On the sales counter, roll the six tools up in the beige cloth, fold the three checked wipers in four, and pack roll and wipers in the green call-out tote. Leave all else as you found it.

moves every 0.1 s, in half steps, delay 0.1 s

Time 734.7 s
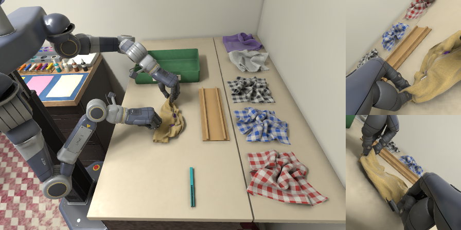C544 R473656394540591507590459515000t521544580i517549625m506544574r490540566l478539560e385670345 L489650429513599494408514538000t516463625i522450626m508449626r487453622l473451609e430624512

R496500502
hold
R496502502
Ri500499500
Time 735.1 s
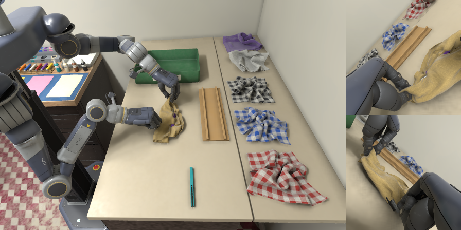C544 R472656395540591507590459515000t521544580i517549625m506544574r490540566l478539560e384670345 L489650429513599494408514538000t516463625i522450626m508449626r487453622l473451609e430624512

hold
hold
R498500500
R498504500i500498499
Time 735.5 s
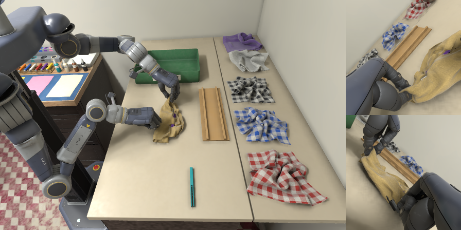C544 R472656395540591507590459515000t521544580i517549625m506544574r490540566l478539560e384670345 L489650429513599494408514538000t516463625i522450626m508449626r487453622l473451609e430624512

R498506500
R498508500
R498508500i500498499
R498510500i500499500
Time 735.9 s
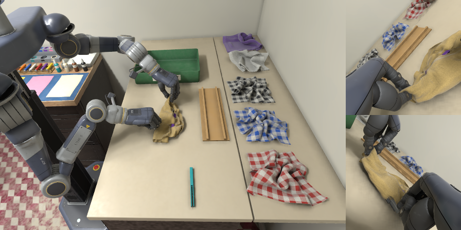C544 R472656395541591508590459515000t521544580i517548624m506544574r490540566l478539560e383670346 L488650429513599494408514538000t516463625i522450626m508449626r487453622l473451609e430624512

R500510500498500502500
Ri499501500
Ri500499500
hold
